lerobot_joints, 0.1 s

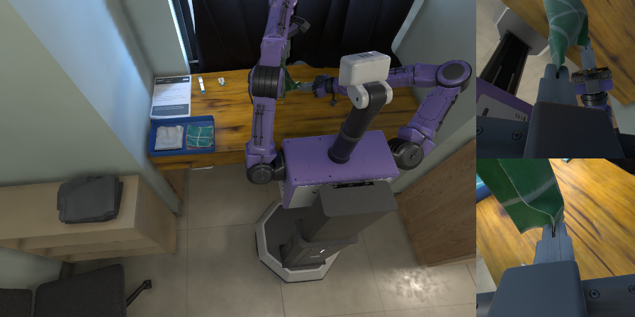R joints 132 39 44 123 7 6 -77, 503 2 224, 45 76 -47, 86 -51 0, 2. L joints 155 -5 17 62 48 -122 93, 507 96 420, -15 -11 -98, 55 -83 1, 2. Torso joints 667. Base. Camera -342 318 1179, 47 0 -88, -8 -100 -4
{"right_j1.pos": 132.2, "right_j2.pos": 39.5, "right_j3.pos": 43.7, "right_j4.pos": 123.3, "right_j5.pos": 7.1, "right_j6.pos": 6.3, "right_j7.pos": -77.3, "right_grip.pos": 2, "left_j1.pos": 154.8, "left_j2.pos": -4.7, "left_j3.pos": 16.7, "left_j4.pos": 62.1, "left_j5.pos": 47.8, "left_j6.pos": -122.3, "left_j7.pos": 93.3, "left_grip.pos": 2, "t1.pos": 667.3, "forward.pos": 0.0, "left.pos": 0.0, "turn_left.pos": 0.0}

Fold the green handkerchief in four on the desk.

{"right_j1.pos": 136.4, "right_j2.pos": 36.9, "right_j3.pos": 40.3, "right_j4.pos": 120.6, "right_j5.pos": 10.5, "right_j6.pos": -1.5, "right_j7.pos": -74.8, "right_grip.pos": 0, "left_j1.pos": 155.6, "left_j2.pos": -4.3, "left_j3.pos": 17.6, "left_j4.pos": 64.0, "left_j5.pos": 42.6, "left_j6.pos": -118.7, "left_j7.pos": 81.6, "left_grip.pos": 0, "t1.pos": 667.3, "forward.pos": 0.2, "left.pos": 0.0, "turn_left.pos": 0.0}
